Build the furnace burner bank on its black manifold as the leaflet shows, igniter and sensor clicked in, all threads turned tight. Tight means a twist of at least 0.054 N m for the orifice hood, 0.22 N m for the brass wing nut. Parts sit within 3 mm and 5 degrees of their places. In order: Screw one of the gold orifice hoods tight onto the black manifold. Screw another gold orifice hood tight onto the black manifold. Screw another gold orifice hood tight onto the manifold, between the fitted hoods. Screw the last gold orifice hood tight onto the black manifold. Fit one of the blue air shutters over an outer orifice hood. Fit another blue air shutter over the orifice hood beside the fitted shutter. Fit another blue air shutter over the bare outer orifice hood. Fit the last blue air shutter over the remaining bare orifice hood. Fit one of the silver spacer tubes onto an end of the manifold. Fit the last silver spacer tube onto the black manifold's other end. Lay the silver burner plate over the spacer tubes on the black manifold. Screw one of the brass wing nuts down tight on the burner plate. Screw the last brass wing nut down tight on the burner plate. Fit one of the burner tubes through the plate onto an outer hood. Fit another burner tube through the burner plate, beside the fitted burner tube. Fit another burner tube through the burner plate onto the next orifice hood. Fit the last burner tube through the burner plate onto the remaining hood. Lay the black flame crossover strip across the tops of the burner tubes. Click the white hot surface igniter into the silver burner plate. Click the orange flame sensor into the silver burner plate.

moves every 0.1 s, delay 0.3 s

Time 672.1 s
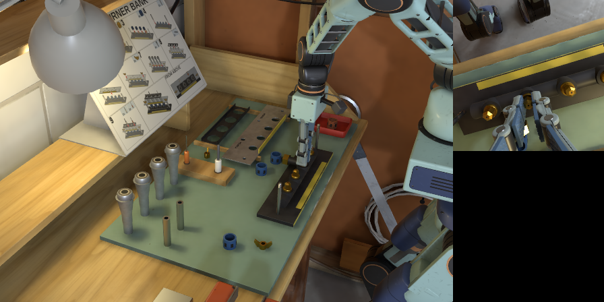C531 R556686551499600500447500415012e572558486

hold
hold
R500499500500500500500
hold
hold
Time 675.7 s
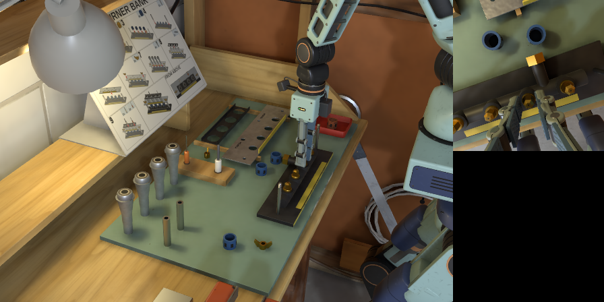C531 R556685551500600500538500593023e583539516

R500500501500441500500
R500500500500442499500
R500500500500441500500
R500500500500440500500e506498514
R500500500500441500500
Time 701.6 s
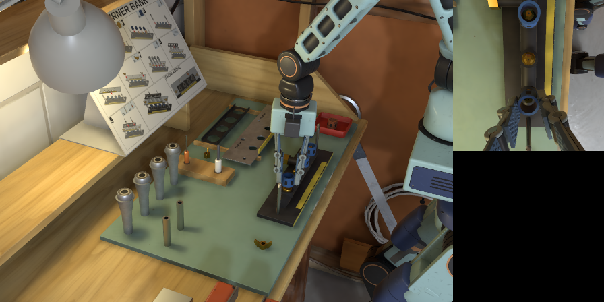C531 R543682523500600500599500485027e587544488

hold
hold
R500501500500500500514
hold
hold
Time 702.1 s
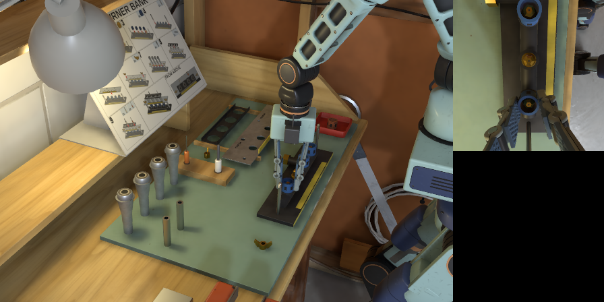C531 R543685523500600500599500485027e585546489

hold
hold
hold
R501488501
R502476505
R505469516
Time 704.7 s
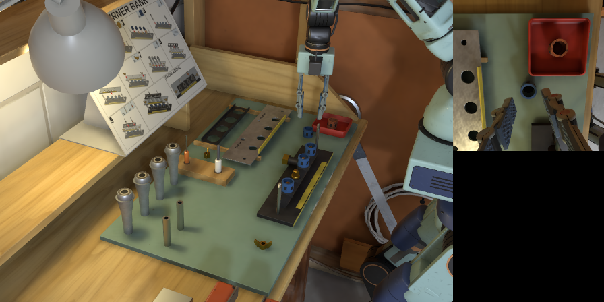C531 R567683605500600500599500484041e571550542

hold
hold
R500508501
R500516500
R499521500
R500520500
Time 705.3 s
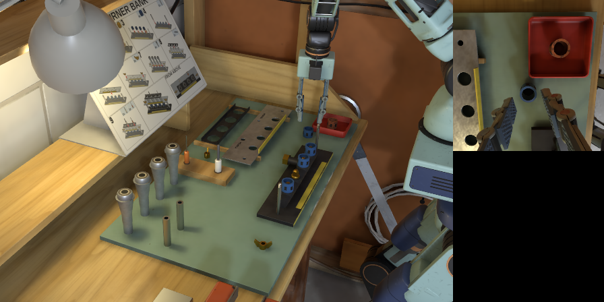C531 R567685605500600500599500484041e570552543

R500516500
R500511500
R500505500
hold
hold
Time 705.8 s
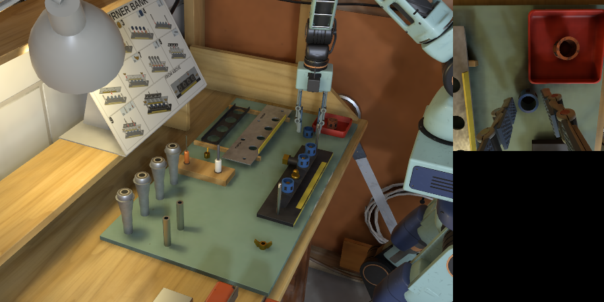C531 R567694605500600500599500484041e567557548

hold
R500500500500500500460
hold
hold
hold
hold
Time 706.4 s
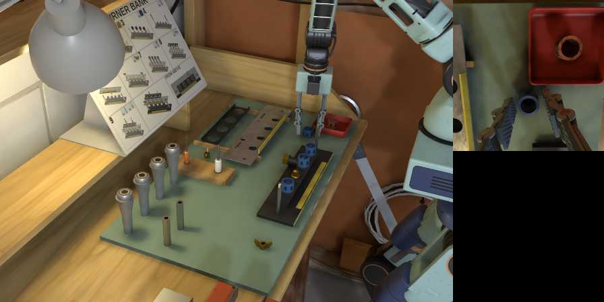C531 R567696605500600500599500484038e567557549

hold
R500493500
R500481500
R499468496500498500500e508483480
R498457490500496500500
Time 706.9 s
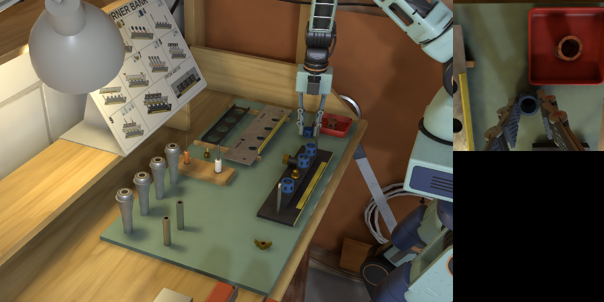C531 R567696605500600500599500484027e567557549

R494455479500492499500
R491462466499486499500
R487473456499481499500
R486484449500479499500
R485490446500478499500e523484467
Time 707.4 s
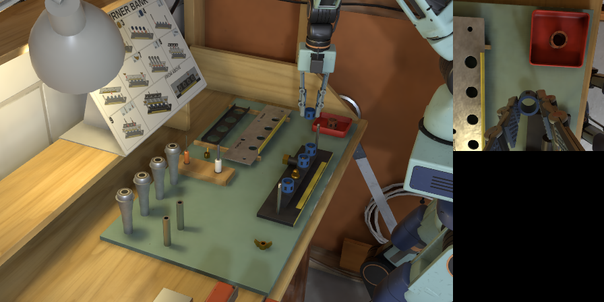C531 R565676598499600501600501494027e574546537

R485492446499478500500e523486472
R485492446499477500500
R485492446499477500500
R485494446499478500500
R485497446499478500500
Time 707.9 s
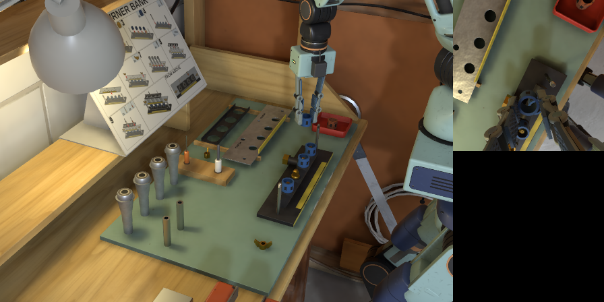C531 R558668570500600501594500534027e589535519

R487507452499480500500
R489520463499485500500
R493527475499490500500
R496526488499495500500
R499518497
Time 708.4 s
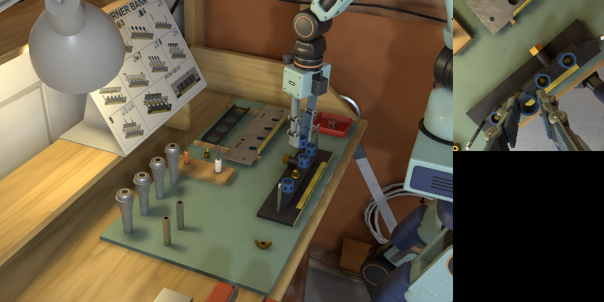C531 R551668542500600501574500568027e599531510

hold
hold
hold
hold
hold
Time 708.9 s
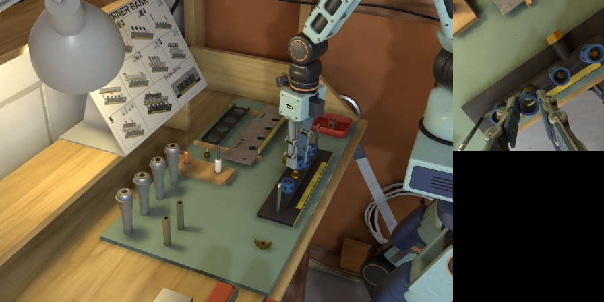C531 R549678537500600500569500573027e591535508

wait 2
R500507500
R500513500e488508498
R500514500
R500512500
R500510500
R500508500
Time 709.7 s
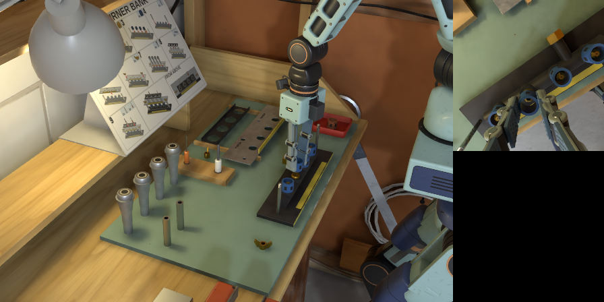C531 R550681537500600500569500573027e588537508

R500504500
hold
hold
R500501500500500500514
hold
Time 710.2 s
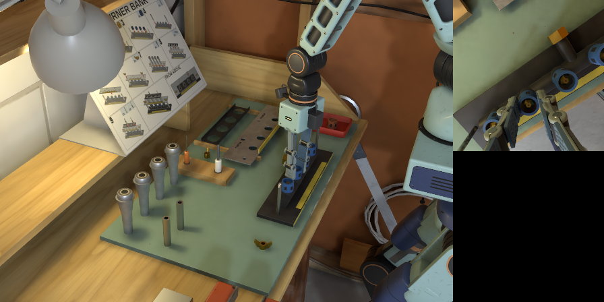C531 R549685537500600500569500572027e584539509

hold
hold
hold
hold
R500487500
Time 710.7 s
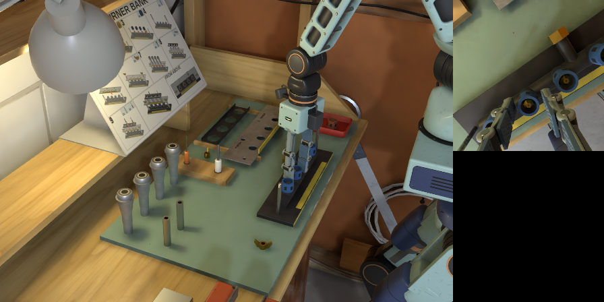C531 R549686537500600500569500572041e584540509

R499473499
R494460496
R485455492500499500488
R470462485
R459476478500499499500
R451489474500498499500e480515478
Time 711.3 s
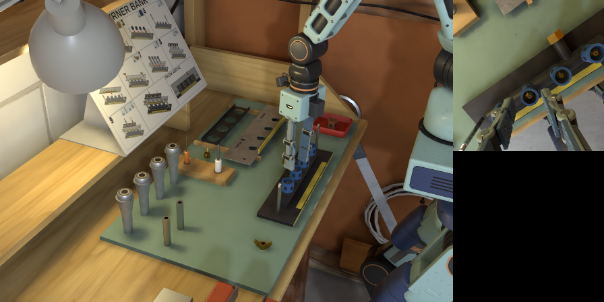C531 R548675537499600500569500572042e593535507

R449498473
R448501472500498500500
R448502473
R448502473500498501500
R449502473
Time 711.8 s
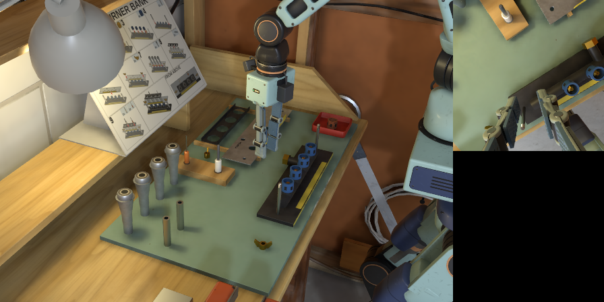C531 R527663525500600500567500574030e590538499

R449502473499498501500
R450503473499498501500
R453509476
R459515478500499502500
R473520486e482527495
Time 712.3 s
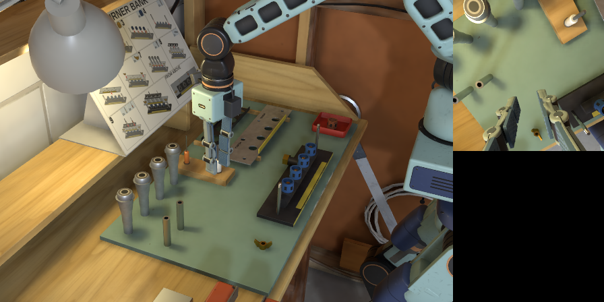C531 R499664509501600501564499577030e575553491

R487519494499499501500e489518497
R495512499
hold
hold
hold
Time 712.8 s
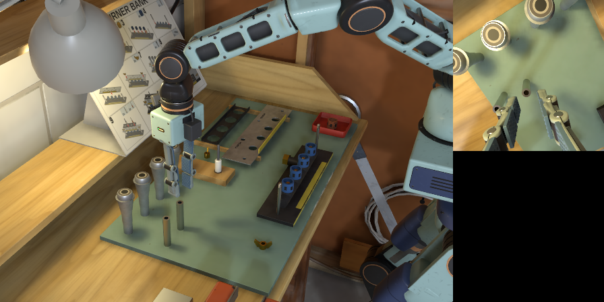C531 R482672499501600501563499578030e563569489

R500508499
R500517499
R500521500
R500520501
R500516501
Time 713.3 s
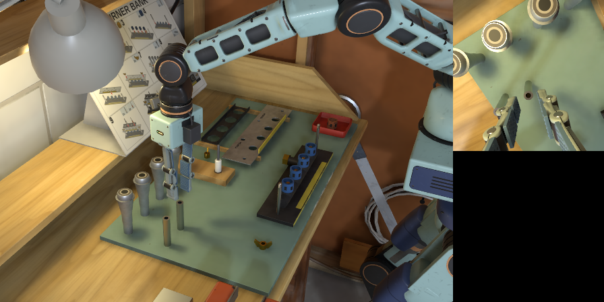C531 R482674499500600500562500578030e562570489

R500511500
R500506500
hold
hold
hold
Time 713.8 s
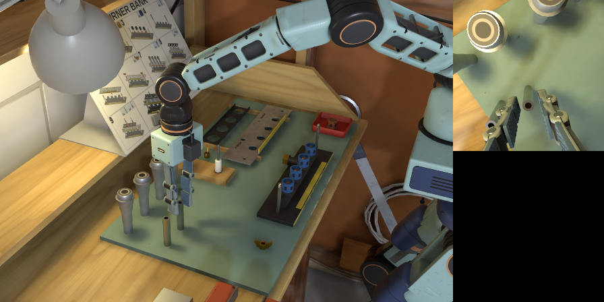C531 R482684499500600500562500578029e560574488

hold
R500499500500500500471
hold
R500500500
hold
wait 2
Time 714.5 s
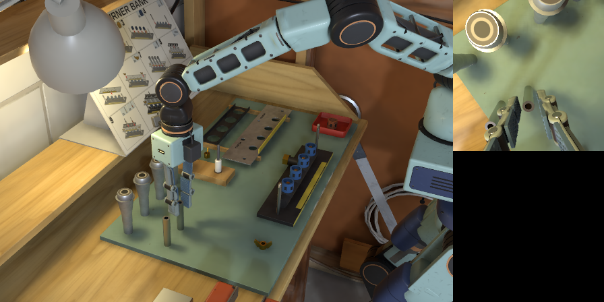C531 R482684499500600500562500578023e560574488

R500498500
R500489500
R502478501
R514474502500498500500
R528476504500496500500
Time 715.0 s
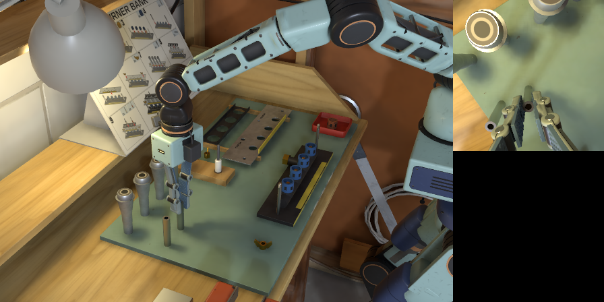C531 R482684499500600500562500578014e560574488

R542477506500495500500
R549478509501494499500e535460498
R552478509501493499500e538462501
R553478508500493499500e539463507
R553478509500493498500
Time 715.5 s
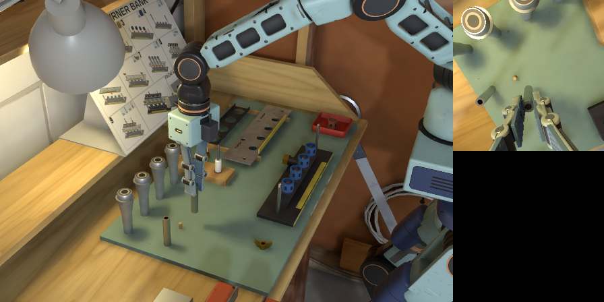C531 R493672501499600500559501581014e570559489

R553478509500492498500
R551479508501493498500
R547482508501494499500
R534492506500495499500
R521502504
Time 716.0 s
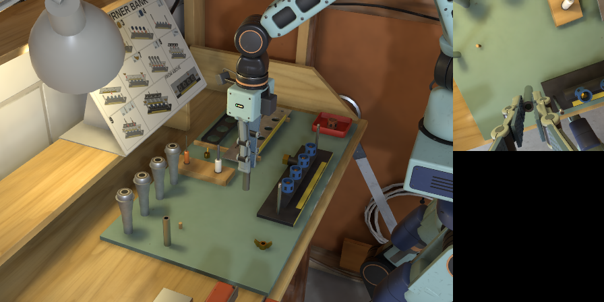C531 R521660507499600499547501588014e592538495

R509505502
hold
hold
hold
hold
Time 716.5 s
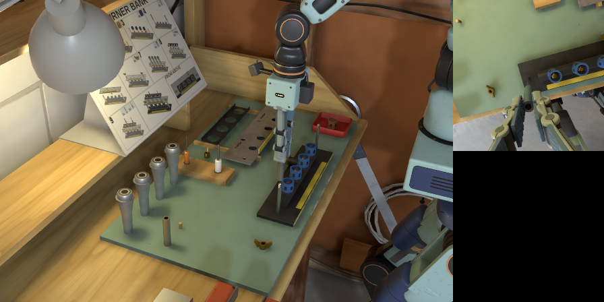C531 R537657510500600500541501591014e605531502

R500500500500499500500
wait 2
R500504500
R500508500
R500508500
R500506499
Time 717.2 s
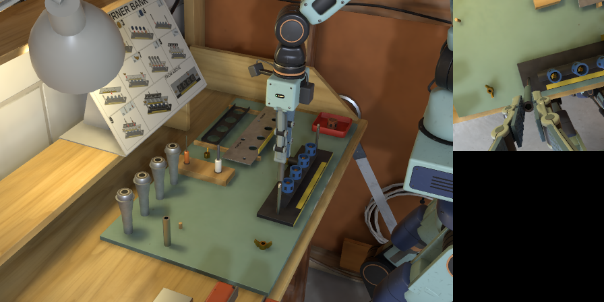C531 R537657510500600500540500592014e605531502

R500504500
hold
hold
hold
R500510500
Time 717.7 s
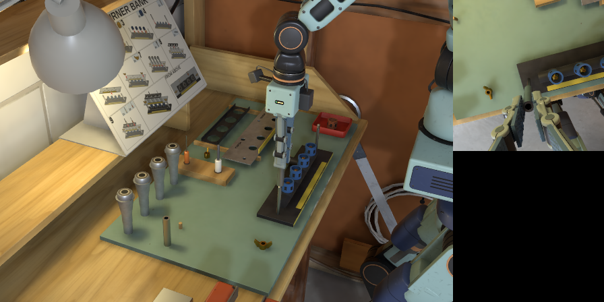C531 R537660510500600500540500592014e602532501

R500521500
R500528500
R500530500e480513489
R500529500
R500527500
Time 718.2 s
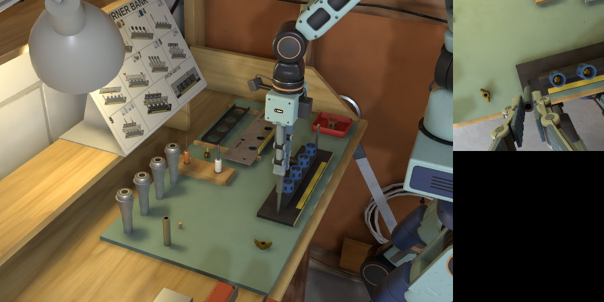C531 R537667510500600500540500592014e599534499

R501520500
R500512500
R500505500
hold
hold
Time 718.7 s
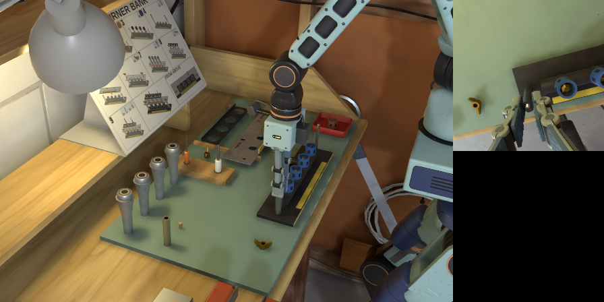C531 R537681510500600500540500592014e589540495

R500501500500500500516
hold
hold
hold
hold
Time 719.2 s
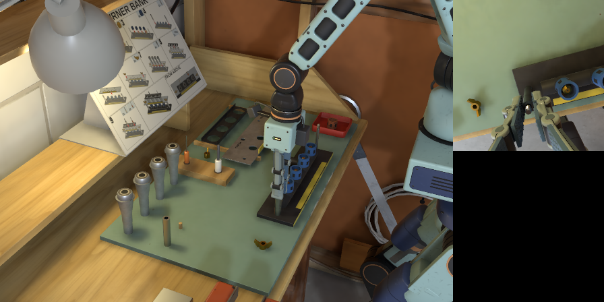C531 R537681510500600500540500591018e588541495

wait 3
R500488500
R499474499
R493462497
R484458494501500500500
R470467489502500501500
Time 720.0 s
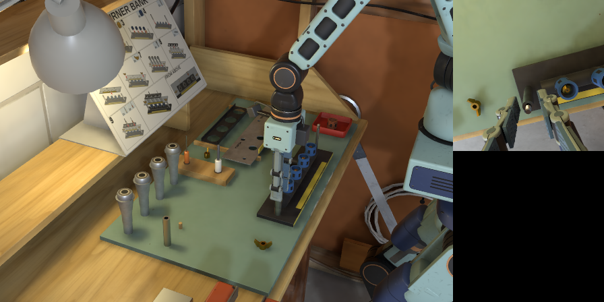C531 R537680510500600500540500592030e589540495

R457482484502500502500
R449496481502500503500e477520480
R447505480501500503500e471525478
R448509481501500504500
R448510481501500504500
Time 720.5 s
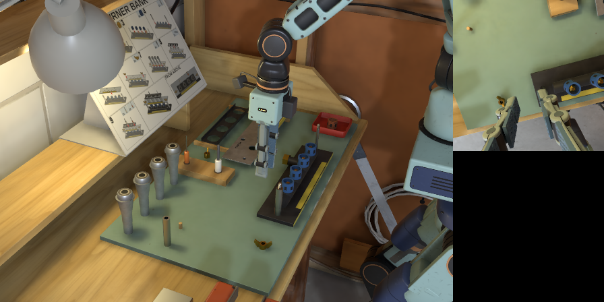C531 R525662505498600501540500592030e595537495

R448510480501500504500
R448510481501500504500
R450511482501500504500
R455513484501500504500
R467514488500500504500
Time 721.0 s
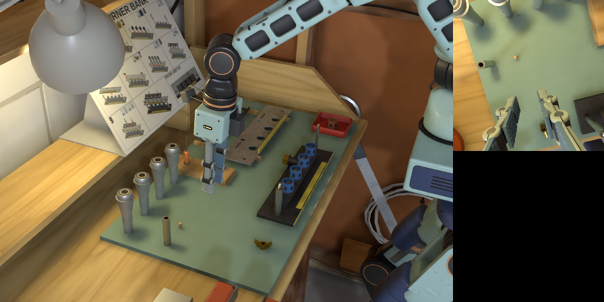C531 R497666493493600504540499592030e579553484

R479513492500500503500
R490508496
R497503499
hold
hold
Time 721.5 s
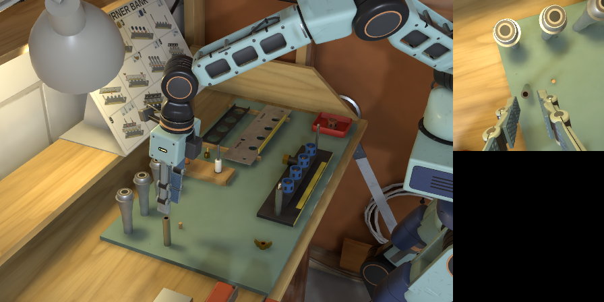C531 R477672485488599506540499592030e567569481

R500508500
R500517500
R500521501
R500520500
R500516500
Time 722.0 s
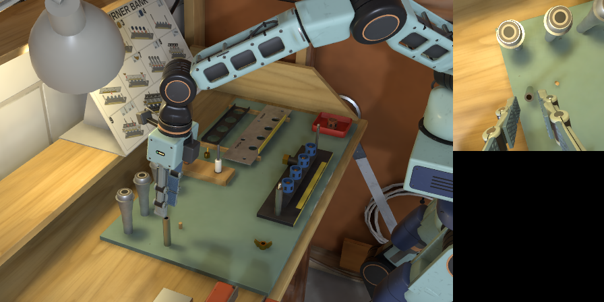C531 R476674485487599506540500592030e566570481

R500512500
R500505500
hold
hold
R500500500
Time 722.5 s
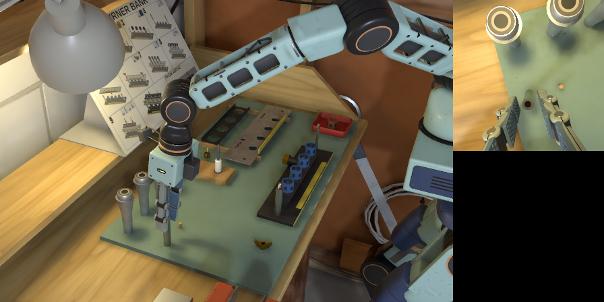C531 R476684485487599506540500592030e563574481

R500500500500500500470
hold
hold
hold
hold
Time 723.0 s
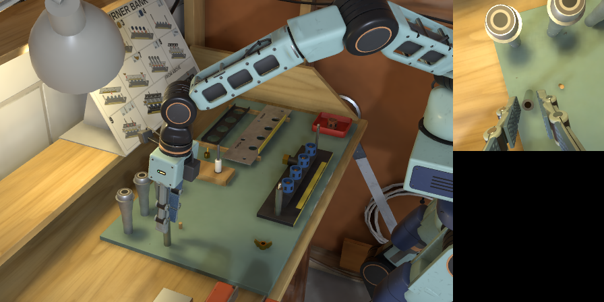C531 R476684485487599506540500592025e563574481

hold
R500498500
R500488500e504496498
R501477501
R507470506500498500500
R515471515500494500500
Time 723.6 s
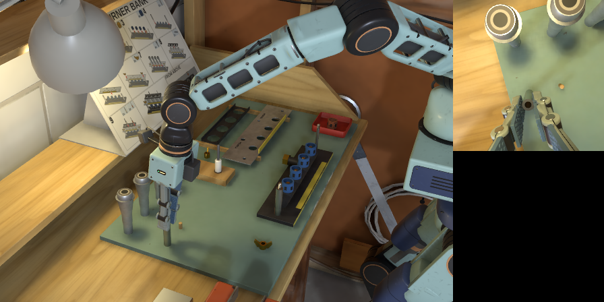C531 R476684485487599506540500592015e564574481

R527478526500489500500
R537487535500486499500
R540491539500484499500
R541492540500484499500e521467526
R541492539500484499500
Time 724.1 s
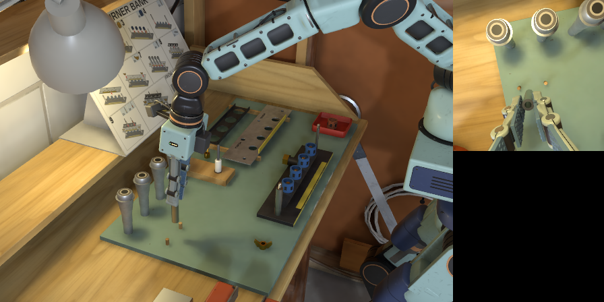C531 R483671492486599505532500595015e571561484

R541492539501484499500
R540491539501484499500
R540492539500484499500
R541492539500484499500
R541492539500484499500
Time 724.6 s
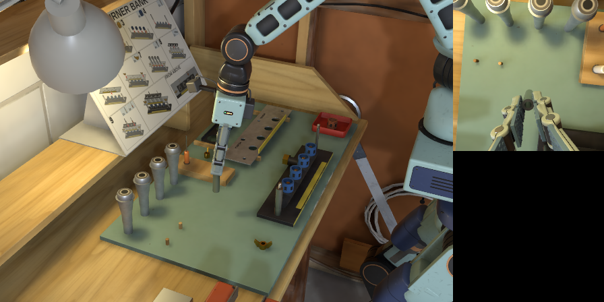C531 R504666514485599500502500600015e583542500

R541491539500484499500
R540492539501484499500
R541492539501484499500
R541492539500484499500
R541492540500484499500
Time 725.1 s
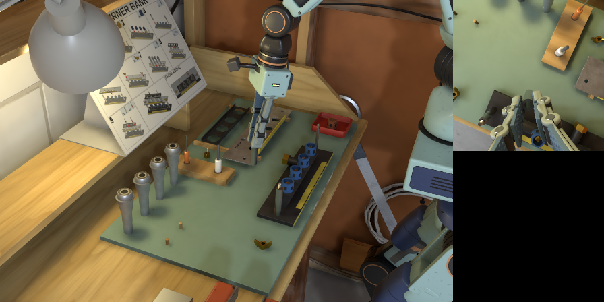C531 R526662536486599495472500596015e596531518

R540492539501484499500
R540492540501483499500
R540492539500484499500
R539493538500485499500
R536495535501486500500e504499506
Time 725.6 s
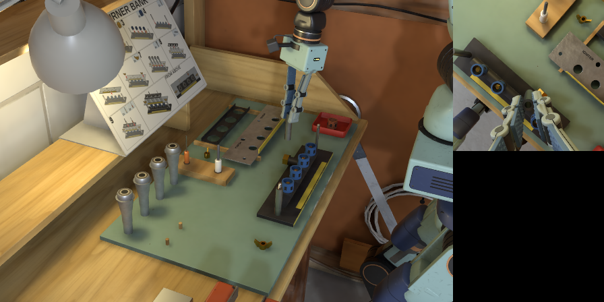C531 R548657558488599492444500583015e610527528

R527502526501489500500e496501505
R515508515501493499500e491503506
R506507507
hold
hold
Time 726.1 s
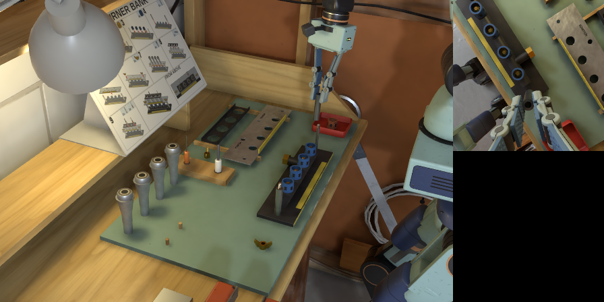C531 R567655577490599489424499565015e613526533

R500500500
hold
hold
hold
hold
R500504500
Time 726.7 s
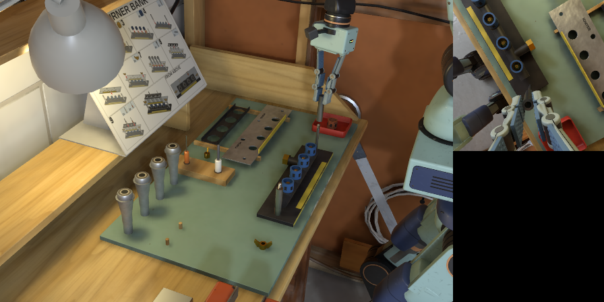C531 R569657579491599490423500563015e612527534

R500508500
R499509500
R499507500
R500504500
hold
hold
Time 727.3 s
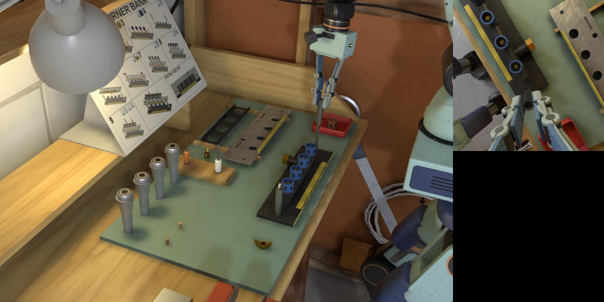C531 R569660579491599489423500563015e609527535

R500510500
R500521500
R500528500
R500529500
R501530500
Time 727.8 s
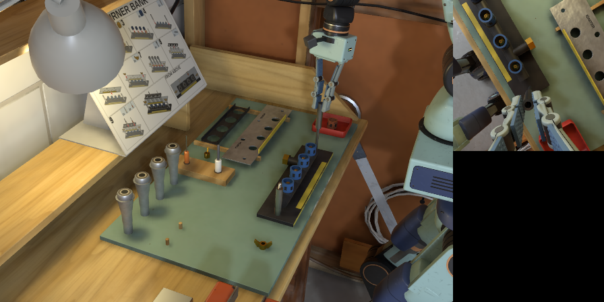C531 R569664579491599489423500563015e607528536

R500527500
R500520500
R500513500
hold
R500501500
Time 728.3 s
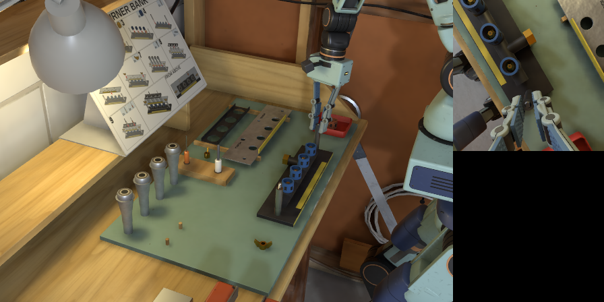C531 R569679579491599489423500563015e595534544

hold
hold
R500500500500500500515
hold
hold
hold
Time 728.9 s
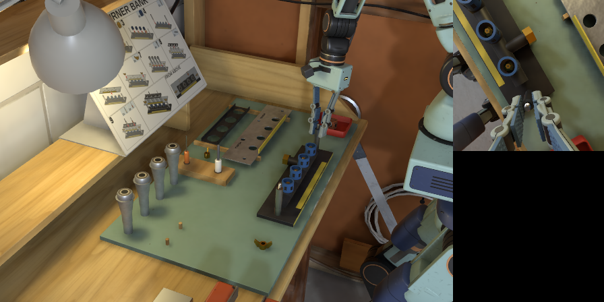C531 R569681579491599490423500563015e593536546

hold
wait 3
R500489500
R499476501
R494464503500499499500
R487460509500497499540
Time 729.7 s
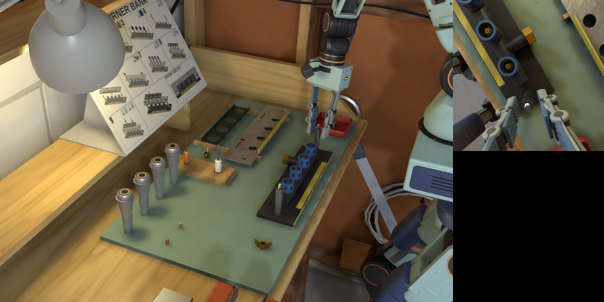C531 R569681579491599490423500563030e593536546

R474473518502494498540e495501491
R464493526503492497540e471513502
R457510529503492496540
R458519529504492497540
R460522528504492498527
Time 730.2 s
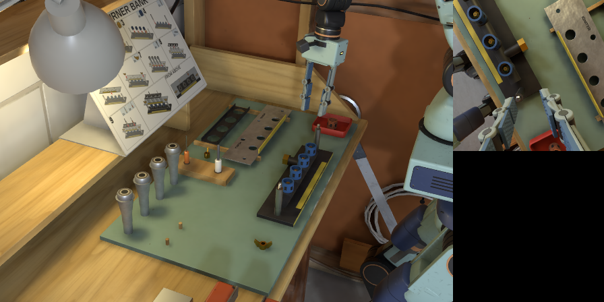C531 R563665583492599491420499560044e600531538

R460524526504492499500
R465528524504492499500
R472530520504494500500
R483527512e481522509
R492521505501499501500
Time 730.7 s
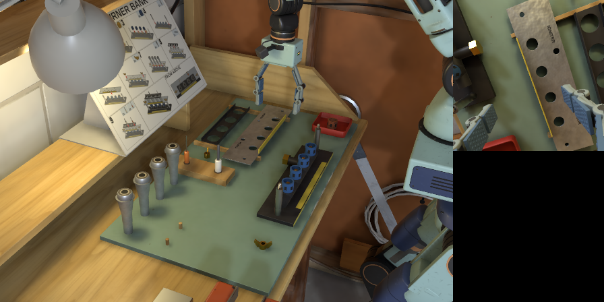C531 R540674597500600496411501546098e578546545

R497512502501499501500
hold
hold
hold
R500508500
